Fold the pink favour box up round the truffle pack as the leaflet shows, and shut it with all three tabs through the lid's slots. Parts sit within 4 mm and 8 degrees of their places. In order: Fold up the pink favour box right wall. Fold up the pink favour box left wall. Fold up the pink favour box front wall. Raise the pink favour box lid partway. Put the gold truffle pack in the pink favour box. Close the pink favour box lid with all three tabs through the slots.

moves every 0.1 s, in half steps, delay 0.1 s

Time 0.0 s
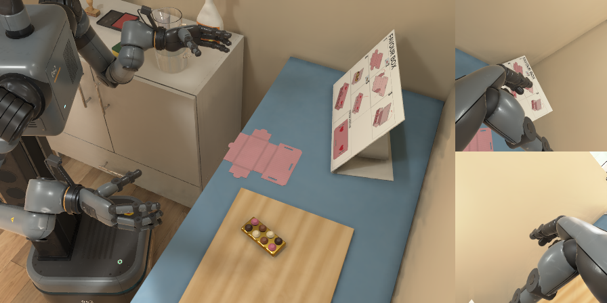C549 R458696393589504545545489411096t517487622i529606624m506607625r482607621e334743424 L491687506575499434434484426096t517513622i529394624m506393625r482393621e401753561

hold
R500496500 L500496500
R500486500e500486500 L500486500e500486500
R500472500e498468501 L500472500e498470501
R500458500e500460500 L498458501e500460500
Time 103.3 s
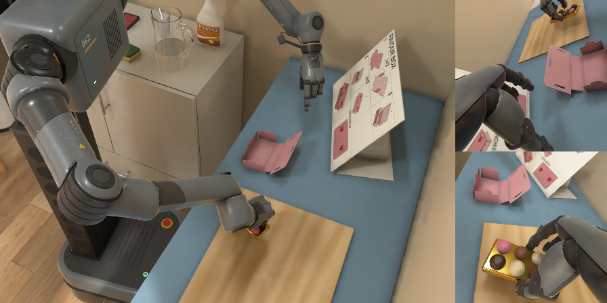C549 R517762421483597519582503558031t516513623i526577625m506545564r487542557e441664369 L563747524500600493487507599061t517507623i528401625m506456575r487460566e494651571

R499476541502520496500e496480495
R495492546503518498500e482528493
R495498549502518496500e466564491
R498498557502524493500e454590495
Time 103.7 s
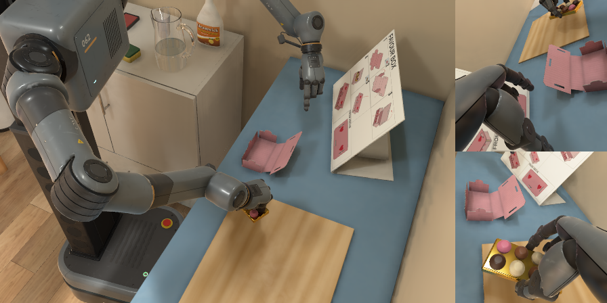C549 R517757432490597522590500544031t516513623i526577625m506545563r487542557e438664367 L563747524500600493487507599061t517507623i528401625m506456575r487460566e494651571

R500496566503532490500
R502496572501534492500
R504496575501536492500
R507498575501536492500
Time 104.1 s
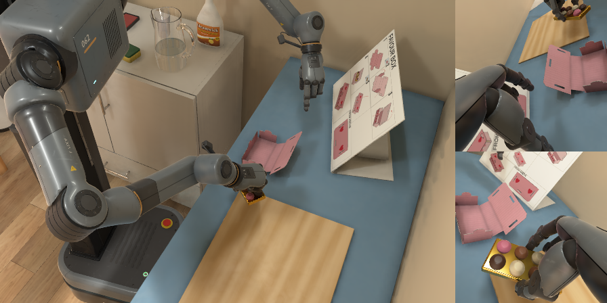C549 R517756447501597524598494520031t516513623i526577625m506545563r487542557e430686372 L563747524501600493487507599061t517507623i528401625m506456575r487460566e494651571

R510500573501536494500
R513500573502536496500e514566565
R514500575502536499500
R515502576501536502500
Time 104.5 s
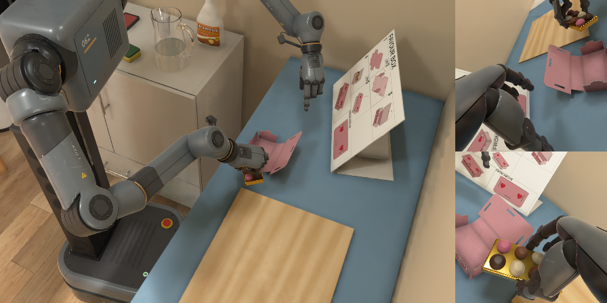C549 R520756461509597524600491496031t516513623i526577625m506545563r487542557e431698381 L563747524501600493487507599061t517507623i528401625m506456575r487460566e494651571

R518502577501534502500
R521502574502534503500e533534590
R523504573502534503500e537524592
R523504573502534503500e535516599
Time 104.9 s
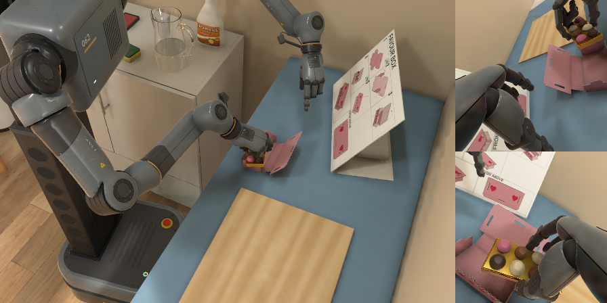C549 R525757477513596523595494470031t516513623i526577625m506545563r487542557e437708400 L563747524501600493487507599061t517507623i528401625m506456575r487460566e494651571

R523506570501534504500t504516498r500501499e531510600
R520520553499524498500e520504580
R513536533497514492500e508502554
R506526511497508492500
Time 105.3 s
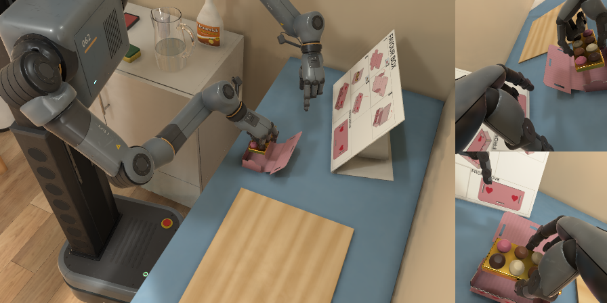C549 R530762491518596520586494449031t517513623i526577625m506545563r486543556e444710423 L563747525501600493487507599061t517507623i528401625m506456575r487460566e494651571

R501508502
hold
hold
R508506491502502499500
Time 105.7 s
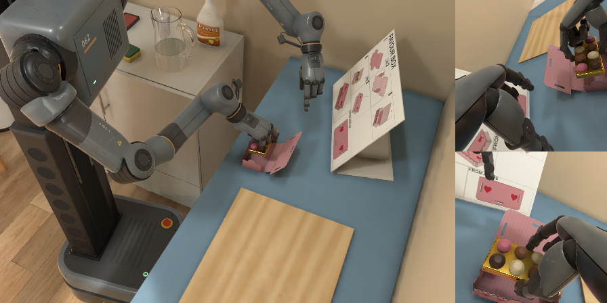C549 R530763491520596519585492448031t517513623i526577625m506545563r486543556e444711424 L563747524501600493487507599061t517507623i528401625m506456575r487460566e494651571

R515516484500504497500
R511528484499504498500
R507538492499502498500
R503542498
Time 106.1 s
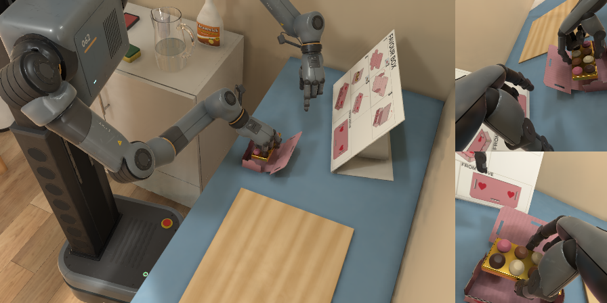C549 R533769488522596518583491446031t517513623i526577625m506545563r486543556e443711425 L563747524500600493487507599061t517507623i528401625m506456575r487460566e494651571

R500538500
R499530498
R499522498
R500510500
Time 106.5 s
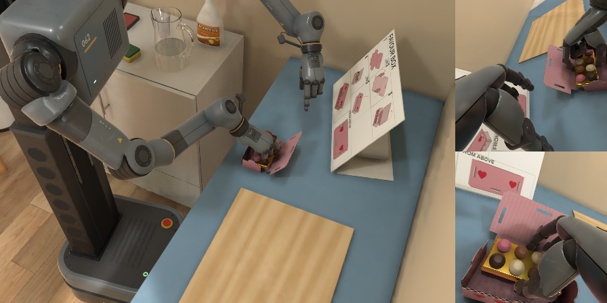C549 R533776488522596518584491446031t517513623i526577625m506545563r486543556e443711427 L563747524501600493487507599061t517507623i528401625m506456575r487460566e494651571

hold
hold
hold
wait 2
R499498498
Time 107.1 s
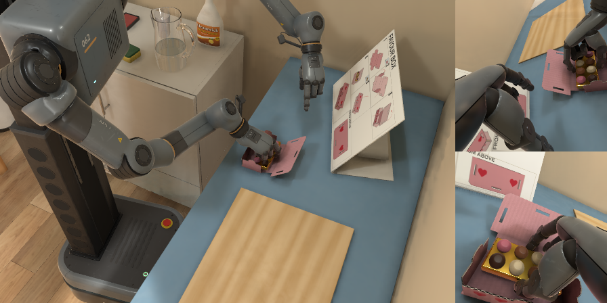C549 R533777488522596518584491446031t517513623i526577625m506545563r486543556e443712428 L563747524501600493487507599061t517507623i528401625m506456575r487460566e494651571

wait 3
Rt501508499i499492499
Rt500501500i500499500
Rt500499500i500501500
Rt500499500i500502500
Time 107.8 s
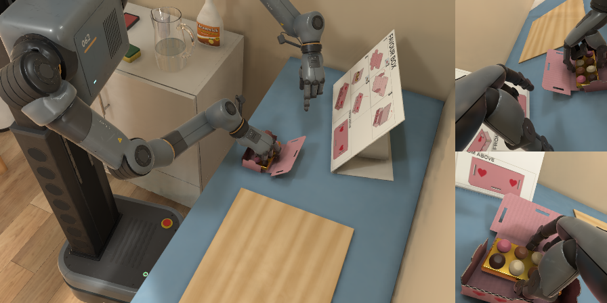C549 R533777488522596518583491446033t517512623i526578625m506545563r486543556e443712428 L563747524501600493487507599061t517507623i528401625m506456575r487460566e494651571

Rt500498500i500502500
Rt500498500i500503500
Rt500496500i500504500
Rt500498500i500503500
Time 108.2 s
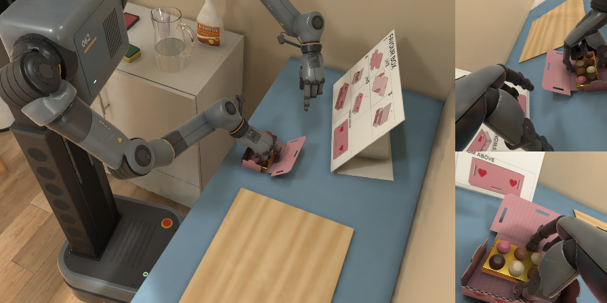C549 R533776488522596518584491446036t517510623i527580625m506545563r486543556e443712428 L563747524501600493487507599061t517507623i528401625m506456575r487460566e494651571

hold
hold
hold
hold
R500496500
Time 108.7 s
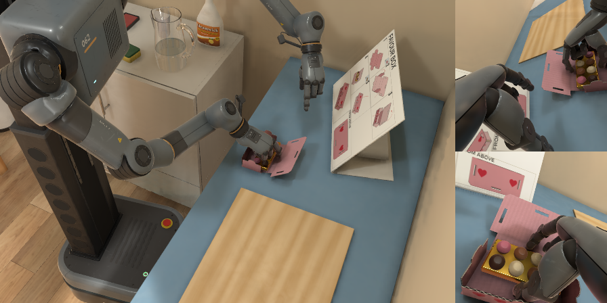C549 R533776488522596518583491446039t517508623i527583625m506545563r486543556e443712428 L563747524501600493487507599061t517507623i528401625m506456575r487460566e494651571

R502488499
R502478499m500499504r500499504
R500466500m500500506r500497506e506494485
R498456501i500501500m500500506r500497507e508494484
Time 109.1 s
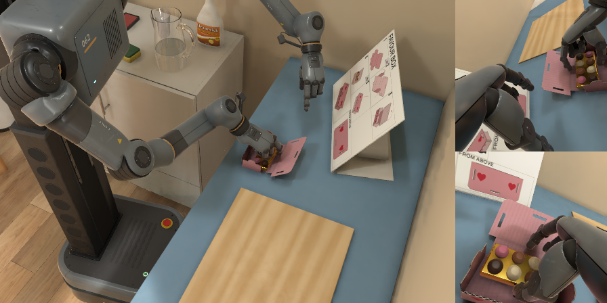C549 R533773488522596518583491446039t517508623i527583625m506544566r487542558e443711427 L563747524501600493487507599061t517507623i528401625m506456575r487460566e494651571

R496452501m500500506r500499505e504496485
R494462502m500500505r500500504e503498490
R497482502m500499504r500500503
R500496500
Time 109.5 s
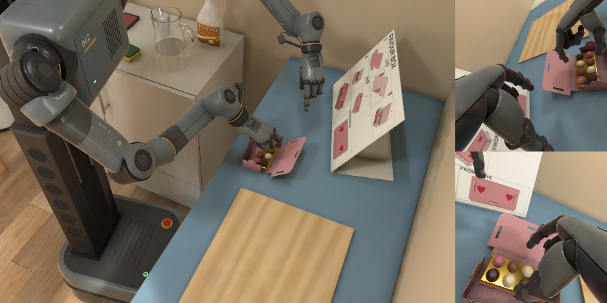C549 R532764489522596518584491446040t517508623i527584625m506544573r487540565e444710424 L563747524501600493487507599061t517507623i528401625m506456575r487460566e494651571

Rm500500501
hold
R498500501498500504500t500495500i500506500
R494498502495500506500t500489500i501512500
R494498502493498510500t500485500i501516500
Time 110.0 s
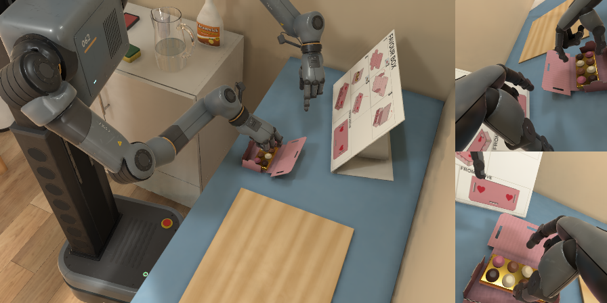C549 R532764489521596518584492446041t517507623i527585625m506544575r487540566e444710424 L563747524501600493487507599061t517507623i528401625m506456575r487460566e494651571

R494498505491496512500t500486499i501514500
R494496505491498512500
R494498505493498510500
R495498504493498510500
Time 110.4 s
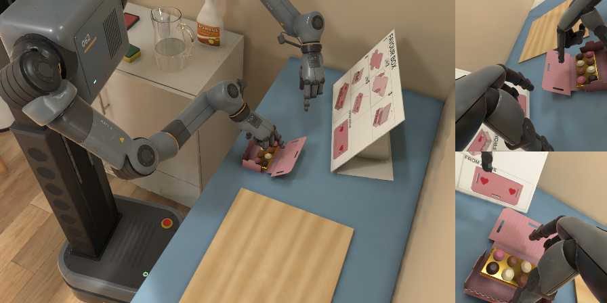C549 R530764489512599511585496448067t516490623i529603625m506544575r487540566e446709427 L563747524501600493487507599061t517507623i528401625m506456575r487460566e494651571

R495498504491498512500
R497500502493498510500
R497504500493498508500
R500506500
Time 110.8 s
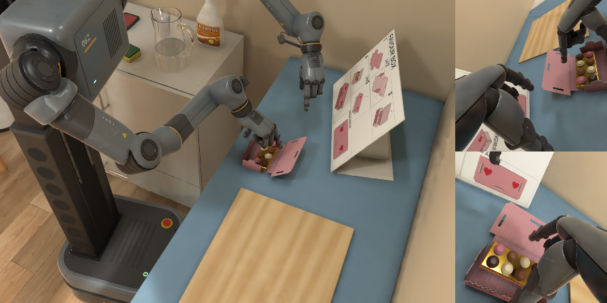C549 R529764490504600507586500449067t516490623i529602625m506544575r487540566e447708430 L563747524501600493487507599061t517507623i528401625m506456575r487460566e494651571

R502508499498500501500
R502516499
R500530500e504496502
R498540501e510492500
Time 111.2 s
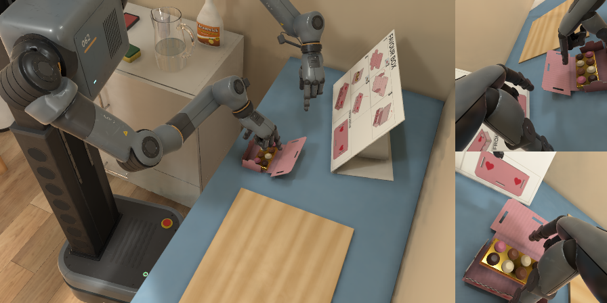C549 R529767490502600505586500449067t516489623i529602625m506544575r487540566e448707431 L563747524501600493487507599061t517507623i528401625m506456575r487460566e494651571

R499542498e511490502
R496534501e508492501
R489518506e506494498
R483510508e502498496
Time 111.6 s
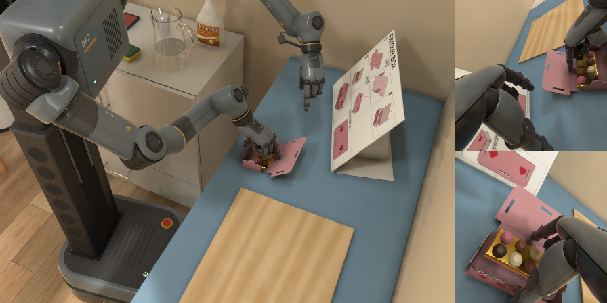C549 R529775490503600505586500449067t516489623i529602625m506544575r487540566e450706432 L563747524501600493487507599061t517507623i528401625m506456575r487460566e494651571

R482506509
R480506507
R482504509
R486502505
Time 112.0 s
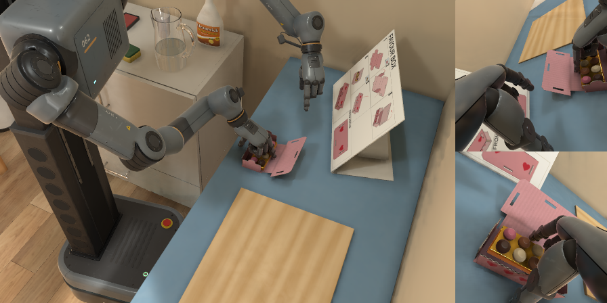C549 R525777492503600505586500449067t516489623i529602625m506544575r487540566e449706431 L563747524501600493487507599061t517507623i528401625m506456575r487460566e494651571

hold
hold
hold
R498500501
R497500502i500502499
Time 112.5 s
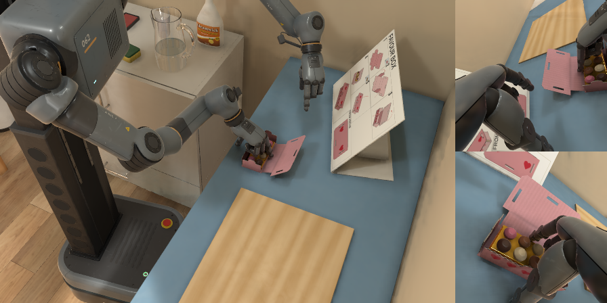C549 R523777492503600505586500449067t516489623i529602625m506544575r487540566e449707431 L563747524501600493487507599061t517507623i528401625m506456575r487460566e494651571

R496500501
hold
Ri500503499
R500500500i500504499
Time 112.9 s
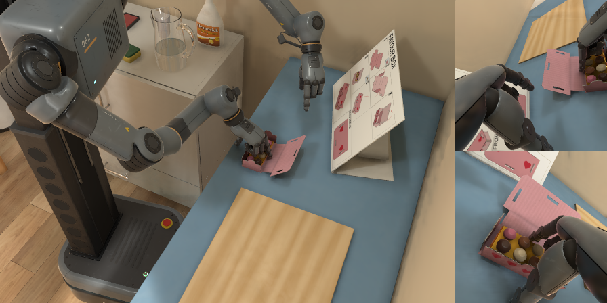C549 R523777493503600505586500449067t516489623i529601625m506544575r487540566e449707431 L563747524501600493487507599061t517507623i528401625m506456575r487460566e494651571

R500498500t500502501i500503499
R506490498t500507501i500501500
R509478496t500512501i500501500
R505456496t500511501
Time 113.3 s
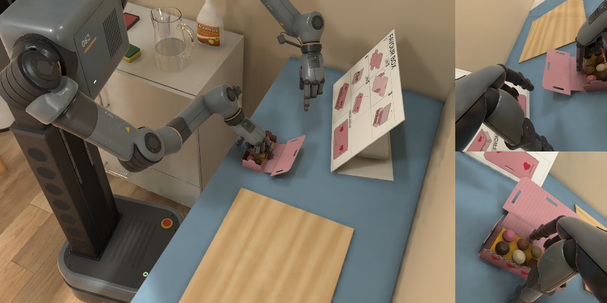C549 R524775492503600505586500449065t516493623i529604624m506544575r487540566e449707431 L563747524501600493487507599061t517507623i528401625m506456575r487460566e494651571

R499442498 L500500497
R491456504498488494500 L501500492
R485476506496474485500t500496499i499495502e503496460 L502502483503500500500
R482486509497468482500t500498500i499489502m500500499r500500499e501496454 L504504479
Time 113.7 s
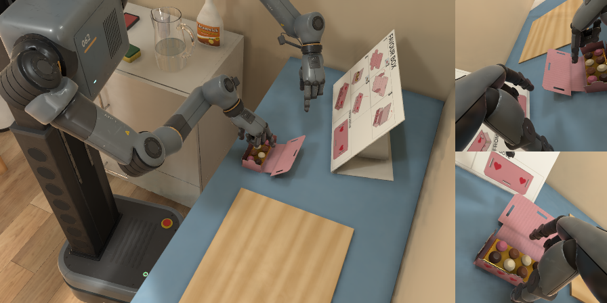C549 R522765493508600504591495458056t517502624i529604624m506544575r487540566e450705424 L564748523500600494487506599061t517507623i528401625m506456575r487460566e495651570

R480488507497468482500t500499499i499495501m500500501r500500501e499496458 L504504479
R482490509495468484500i499494499m500500501e498494464 L504504479503502500500
R483492511494468485500t500501499i499493499r500500501e501490469 L504504479
R486496511492466489500t500501500i500499500 L504504482
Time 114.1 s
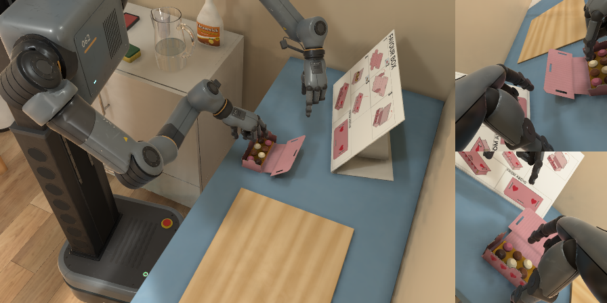C549 R519762495520598503597481482051t517501624i528592625m506544575r487540567e450704416 L565749518500600495488505599061t517507623i528401625m506456575r487460566e497652566

R487500510488466491500t500511500i499493501m500500498r500500498 L504504482502500499500
R487500510487468492500t500502500i500498500m500500499r500500499 L504504479
R488500511485468494500t500506501i499491500m500500498r500500499 L504504479503502500500
R490502510484468495500t500496500i500503499m500500501r500500501 L503504480
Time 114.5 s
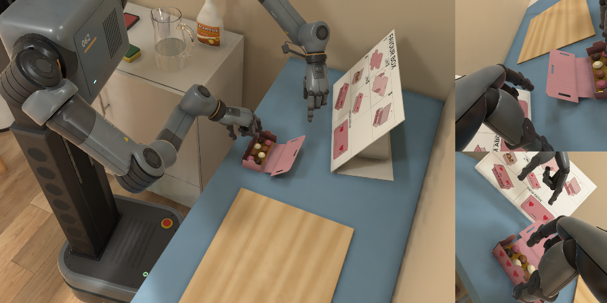C549 R517762497525597499597475506043t517507624i527588626m506544574r487540566e451702413 L566749514500600496488504599061t517507623i528401625m506456575r487460566e498653564

R492504509484468495500i500502500e518476491 L504504482
R490504510484468495500e521476494 L504504482503500500500
R490504510482468496500 L504504479
R490504510480470497500 L505502481e503512490
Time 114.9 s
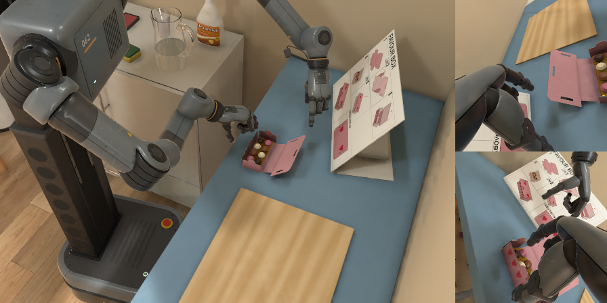C549 R515763499530595492590474536047t517504624i527590625m506544575r487540567e456696411 L567751510500600498489502599061t517507623i528401625m506456575r487460566e500654560

R490506510480470497500 L503504480e502516493
R493506510479470496500 L499508483502502499500
R493506510479470496500 L499506483
R493508510480470497500 L498508484
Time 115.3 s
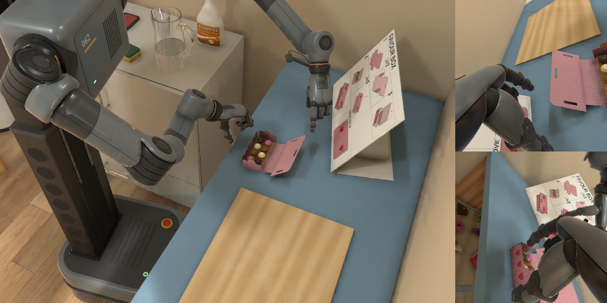C549 R513764501535592485580479556047t517504624i527589625m506544575r487540567e459693412 L567752506500600499490501599061t517507623i528401625m506456575r487460566e500656558

R494510509479470496500 L498508484501500502500
R496510508478470494500e520476513 L498510487
R496512508480472493500e519476515 L496510488
R501518504480474490500 L495510486
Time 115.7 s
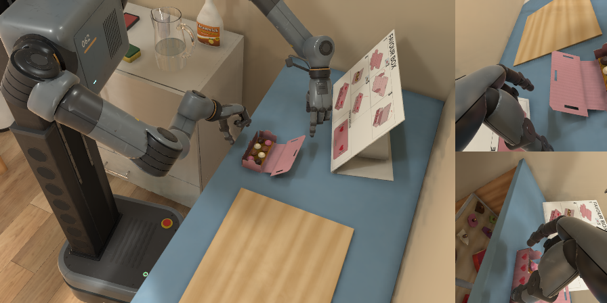C549 R512766503543588479564487576047t517504624i527589625m506544575r487540567e463688414 L567754503499600500490500600061t517507623i528401625m506456575r487460566e500658556

R506524501478478487500 L495510486
R515534494480486480500 L494510489
R523540490487496477500 L494510489
R524536489494500485500 L493510488
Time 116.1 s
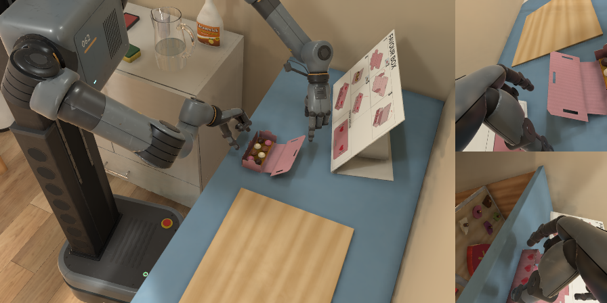C549 R516774502558576472552492585047t517503624i527589625m506544575r487540567e463690420 L565756500499600500490500599061t517507623i528401625m506456575r487460566e501659554

R520528490498500494500 L494510489
R511514494499500498500 L497506492
hold
hold
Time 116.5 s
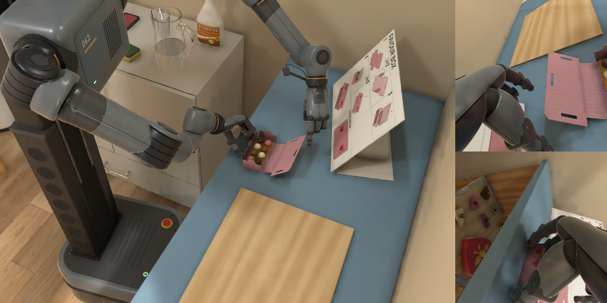C549 R519777501560574471551492585047t517503624i527589625m506544575r487540567e462692422 L564758498499600500490500600061t517507623i528401625m506456575r487460566e501660554

hold
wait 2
L498498501
hold
hold
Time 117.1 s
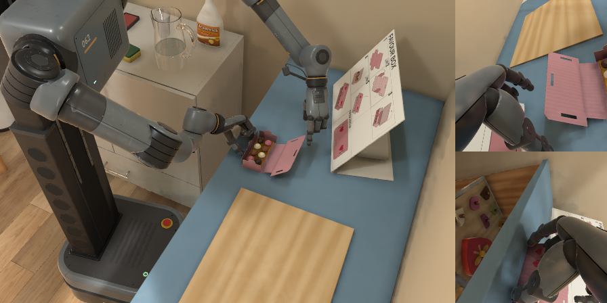C549 R519777501560574471551492585047t517503624i527589625m506544575r487540567e462692422 L564758498499600500490500599061t517507623i528401625m506456575r487460566e501660554

hold
R502502499 L497520500
R503502498 L494540502
L486540505
Ri500499499 L482528506
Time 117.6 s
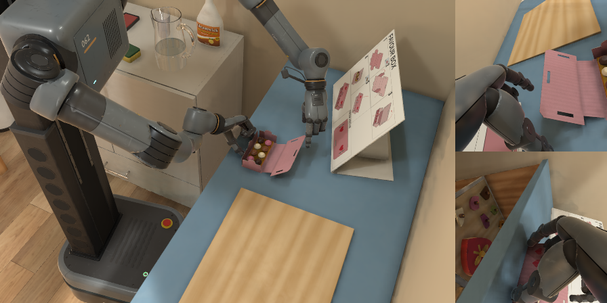C549 R519777501560574471551492585047t517503624i527589625m506544575r487540567e462692422 L564762499499600500490500600061t517507623i528401625m506456575r487460566e500663553

L477504510
L476482511
L465468517
L450464523
